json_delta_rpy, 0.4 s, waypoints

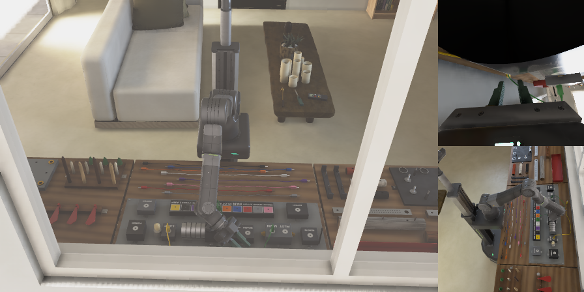R 720 95 57, 39 72 -57, -88 47 0, 28. Base. Camera 1789 21 1422, -78 -2 -63, -3 100 0

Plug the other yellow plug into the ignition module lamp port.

{"arm": {"position": {"x": 9.0, "y": 12.3, "z": -4.8}, "rotation": {"roll": 0.0, "pitch": 0.1, "yaw": 0.1}, "grip": 0.23}, "base": {"forward": 0.1, "left": -0.5, "turn_left": 0.0}}
